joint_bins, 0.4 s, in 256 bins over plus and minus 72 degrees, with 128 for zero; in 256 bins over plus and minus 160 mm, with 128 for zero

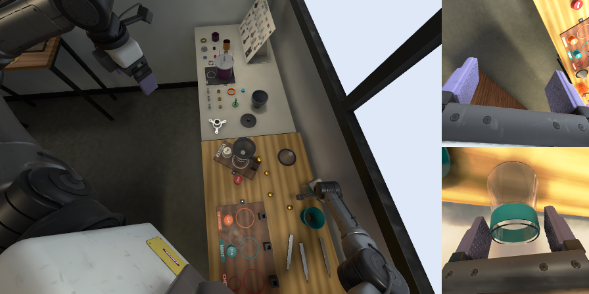R joints 51 20 -97 41 60 -42 63, 589 -258 83, 24 -10 -97, 38 93 0, 74. L joints 8 90 12 133 104 -105 45, 313 410 622, 0 0 -100, 0 -100 0, 94. Torso joints 639. Base. Head 40 69. Camera 203 36 962, 28 23 -93, 64 -77 0

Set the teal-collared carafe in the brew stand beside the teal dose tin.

128 128 128 127 128 129 127 183 128 128 128 128 128 128 128 255 128 128 128 128 128 128
